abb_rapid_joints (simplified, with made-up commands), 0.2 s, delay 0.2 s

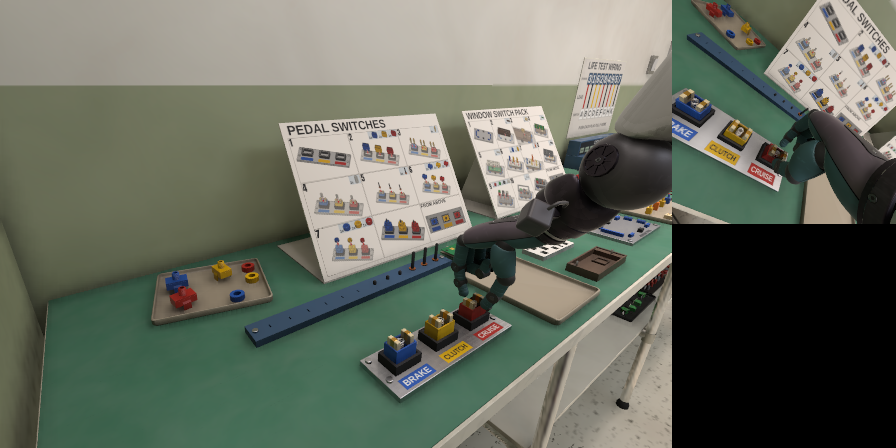R joints 86 52 29 127 -21 -24 -30, 335 -284 52, 6 -2 -100, 93 -37 6, 11, tips 15 28 124, 15 65 126, 7 44 70, -10 42 62, -22 40 56. Torso joints 764. Base. Camera 265 191 330, 50 -78 -36, -84 -54 0
MoveAbsJ [86.3,52.0,28.8,127.0,-20.8,-24.0,-30.1], v10, fine, tool0;
g_MoveTo 11.4;
Set_thumb [14.7,28.3,124.4];
Set_index [15.0,64.8,125.7];
Set_middle [6.7,44.5,69.9];
Set_ring [-10.3,41.9,61.5];
Set_little [-22.2,40.2,55.8];
Set_torso [764.0];
Set_base [0.0,0.0,0.0];

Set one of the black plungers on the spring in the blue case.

MoveAbsJ [86.8,48.2,31.2,126.5,-20.2,-19.9,-28.0], v100, fine, tool0;
g_MoveTo 9.5;
Set_thumb [14.7,30.1,124.5];
Set_index [15.0,64.2,125.7];
Set_middle [6.3,44.6,72.6];
Set_ring [-10.3,42.2,64.0];
Set_little [-21.4,40.2,58.3];
